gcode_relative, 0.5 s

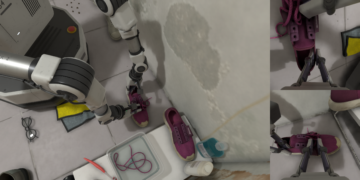R 618 -81 87, 55 55 -62, 60 -78 -17, 14. L 542 4 60, -12 -32 -94, -83 -48 27, 4. Camera 648 -360 947, -8 40 -91, 95 32 5

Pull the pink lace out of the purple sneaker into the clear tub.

T1 G91 G1 X0.4 Y0.1 Z0.7 A-0.1 B-0.2 C-0.2 S0.0
T2 G91 G1 X-0.3 Y-0.1 Z0.0 A0.0 B0.0 C0.0 S0.4
